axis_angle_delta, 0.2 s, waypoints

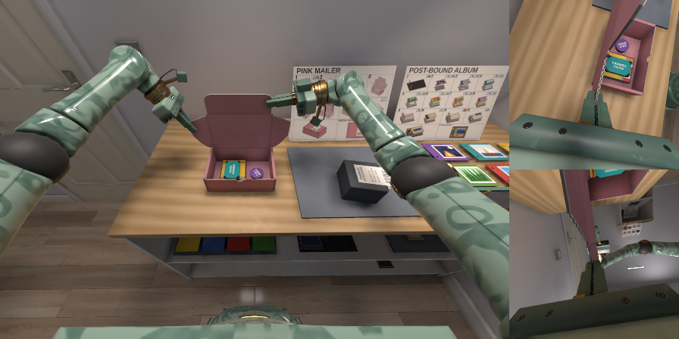R 634 -48 1106, 3 98 -20, -100 1 -9, 2. L 633 207 1017, 3 -47 -88, -100 -5 -1, 2. Base. Head 0 49. Camera 152 0 1353, 66 0 -75, 0 -100 0

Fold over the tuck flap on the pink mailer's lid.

right position: -1.7 -0.1 -0.5; rotation: -0.02 -1.00 -0.05 22.0; gripper: 0.0
left position: -0.4 -0.1 0.0; rotation: 0.00 -0.97 -0.25 2.0; gripper: 0.0
base: 0.0 0.0 0.0
